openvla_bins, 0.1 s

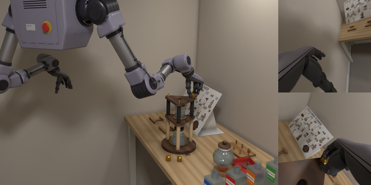R 292 12 1441, 1 96 27, 78 -18 60, 17, tips 13 31 124, 22 63 125, 5 64 125, -12 43 57, -28 40 52. L -466 -20 1614, 2 96 27, -47 25 -85, 96, tips 15 12 123, 26 -105 124, 5 -106 125, -16 -106 122, -40 -102 103. Base. Camera 706, -1 -96 -27

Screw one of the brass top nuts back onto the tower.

128 128 128 128 128 128 7 129 129 128 128 128 128 128 128 128 128 128 127 128 128 128 128 128 128 128 128 128 255 128 128 128 128 128 128 128 128 128 128 128 128 128 128 128 128 128 128
